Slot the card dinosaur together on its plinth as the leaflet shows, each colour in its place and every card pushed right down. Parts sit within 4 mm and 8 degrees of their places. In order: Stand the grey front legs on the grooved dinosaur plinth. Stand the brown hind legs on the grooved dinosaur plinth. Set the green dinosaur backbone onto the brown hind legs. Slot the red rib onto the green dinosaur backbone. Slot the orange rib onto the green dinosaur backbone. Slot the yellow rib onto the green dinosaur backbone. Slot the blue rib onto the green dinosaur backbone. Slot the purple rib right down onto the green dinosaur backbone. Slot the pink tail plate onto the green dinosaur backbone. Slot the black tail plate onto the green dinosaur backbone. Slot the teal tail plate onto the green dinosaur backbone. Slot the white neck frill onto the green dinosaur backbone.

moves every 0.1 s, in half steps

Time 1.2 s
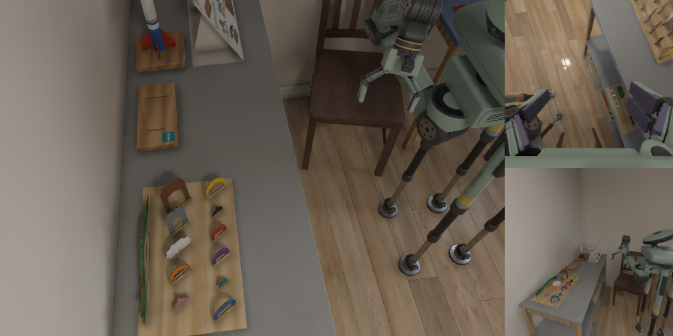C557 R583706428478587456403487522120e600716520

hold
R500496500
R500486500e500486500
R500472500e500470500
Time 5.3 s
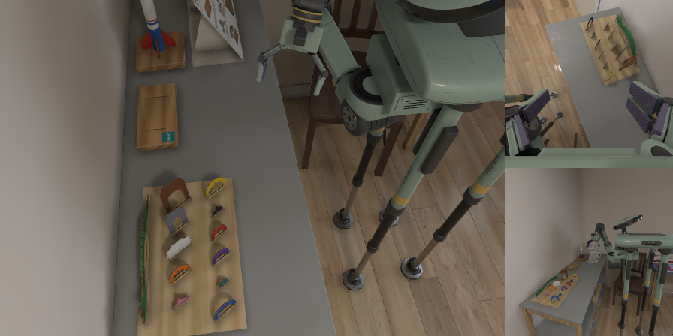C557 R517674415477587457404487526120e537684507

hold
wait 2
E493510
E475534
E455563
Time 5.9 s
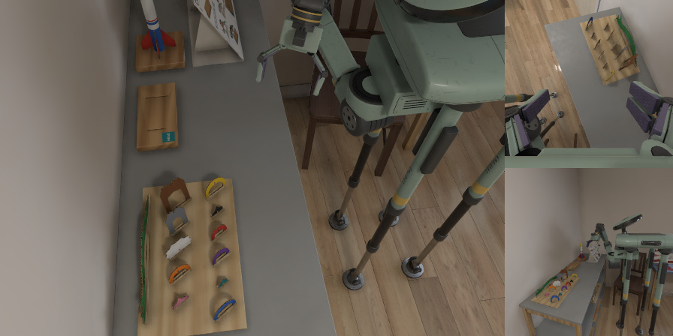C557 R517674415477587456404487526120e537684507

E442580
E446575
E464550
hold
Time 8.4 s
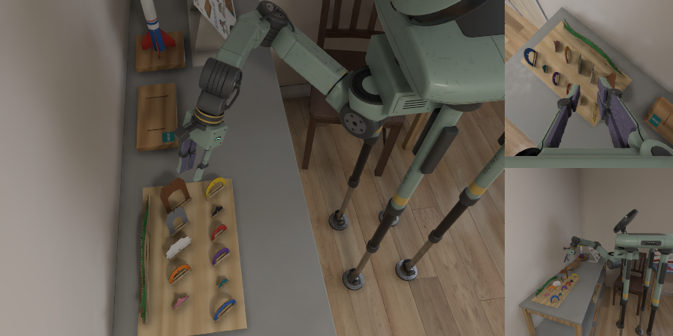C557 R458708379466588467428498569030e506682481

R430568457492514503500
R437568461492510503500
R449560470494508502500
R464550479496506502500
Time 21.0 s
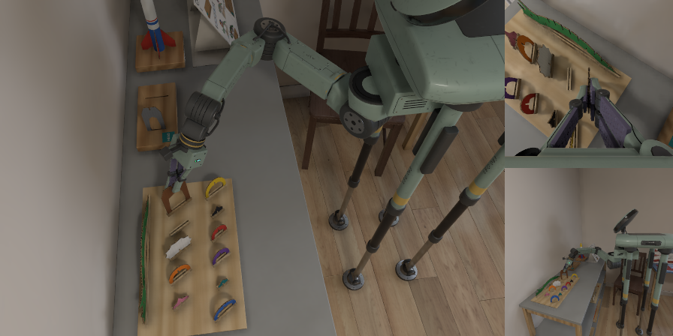C557 R443738388461585466434500575003e507701489

R500486500
R500472500
R500450500
R500438502
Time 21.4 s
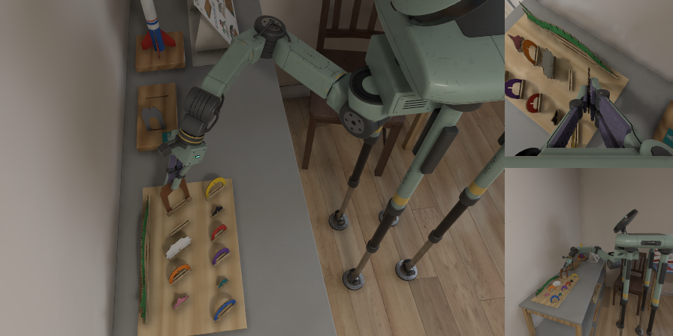C557 R443734388461585466434500575003e507698489

R495442516
R489452537500502500500
R481450562500504500500
R476442582500504500500
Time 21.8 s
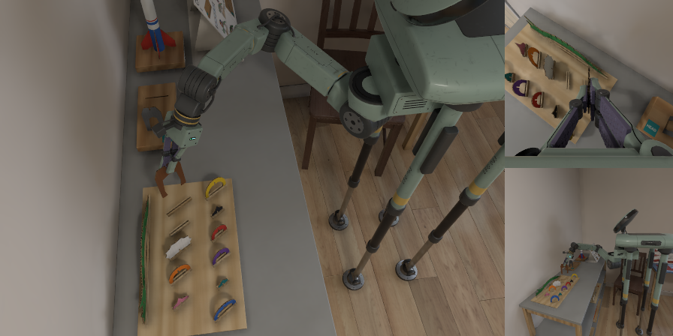C557 R441721396460585466435500576003e510693491

R475442594500506500500
R474444598500508500500
R474448598500510500500
R474452602500514500500
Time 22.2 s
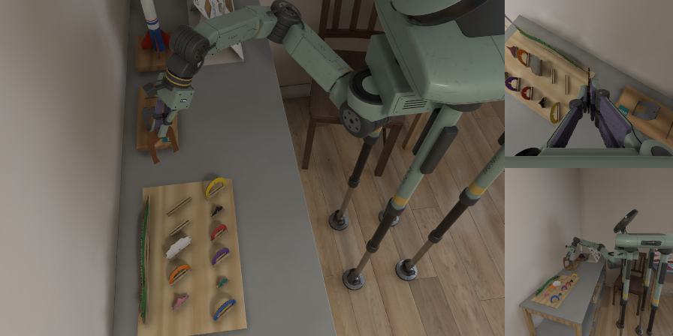C557 R435709416459585468439500579003e518691497

R476458602500516500500
R476462604502518500500
R474472606502520500500
R475480608500522500500e523500516
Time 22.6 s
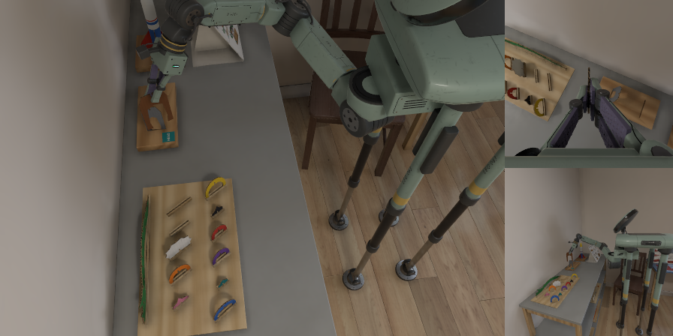C557 R430701439455585474449500586003e524689501

R473492613500524500500
R473506611500526500500
R471520609502528500500
R470534603502526502500
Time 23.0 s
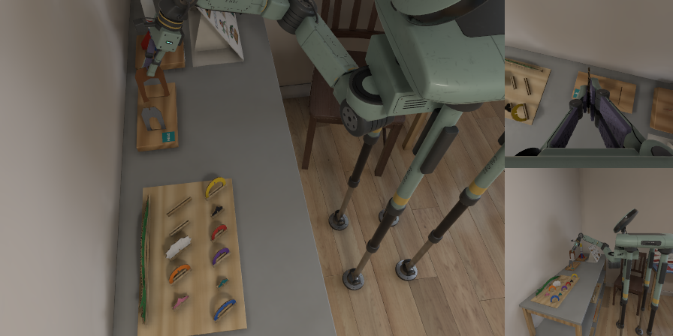C557 R425701463452586482466501594003e529690504

R470548597500524502500
R469560593500522500500
R467570585500518500500
R468576575502514500500
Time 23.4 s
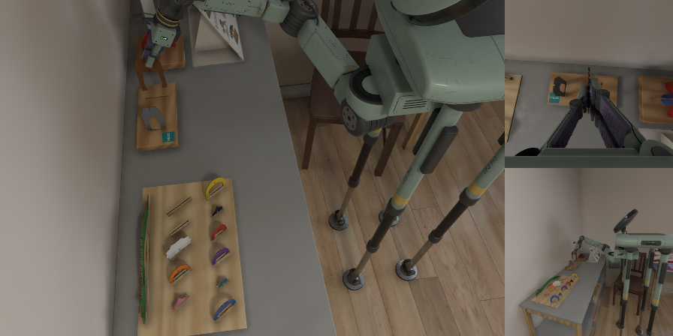C557 R418713483449586489481501598003e531696507

R474572556502510502500
R483564537500508502500
R491546517
R496530504
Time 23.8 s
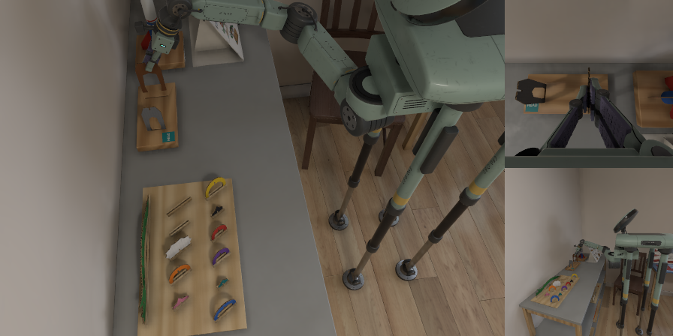C557 R414726492448585492487501599003e531702508

R500516500
R500508500
hold
R500502498
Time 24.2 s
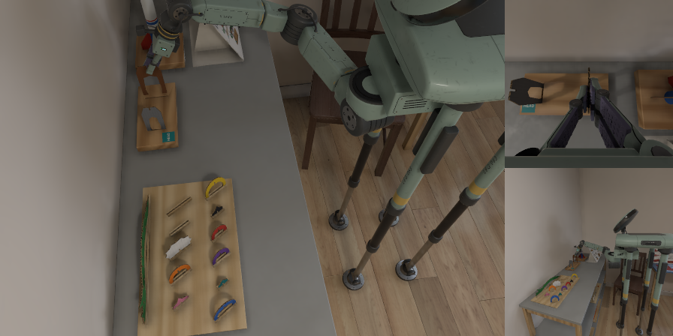C557 R414729492448585493487501599003e531704509

hold
hold
R502508500
R502518500
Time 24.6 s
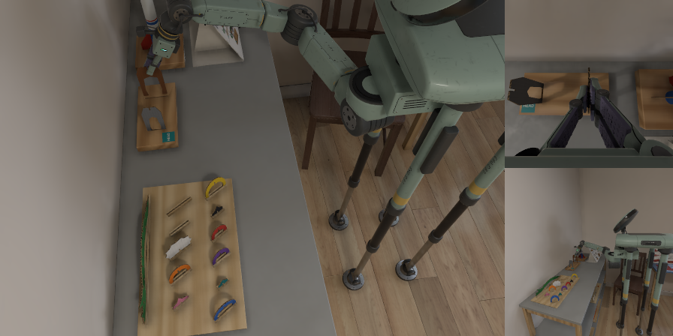C557 R414730491448585493487501599003e531704509

R502522500
R500518500
R500514500
R500512500
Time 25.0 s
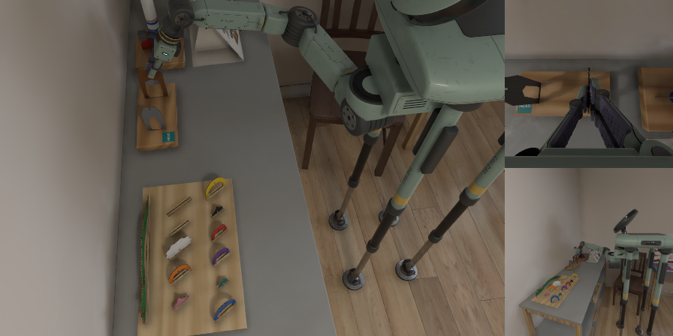C557 R414733491448585493487500599003e532706509

R500514500
R500512500
R500506500
hold
hold
